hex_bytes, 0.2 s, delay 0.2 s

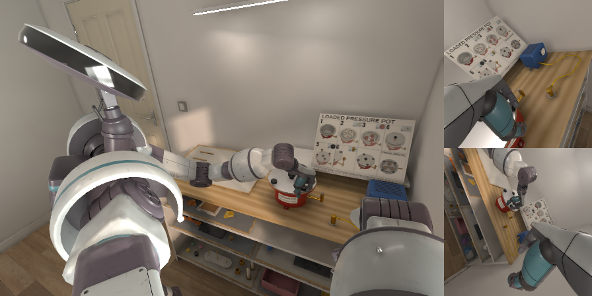R 339 503 356, 46 89 -6, 11 1 99, 34, tips 21 21 153, 21 96 155, 9 54 93. L 307 673 788, -1 100 0, -85 0 -52, 23, tips 21 -28 153, 22 -88 155, 8 -54 92. Base. Camera 1640, -5 46 88, 100 10 0

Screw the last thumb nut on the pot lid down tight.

800800800800800800B64800800800800800800800800800753802803800800800D018008008007F57CA7FB800800800800800800
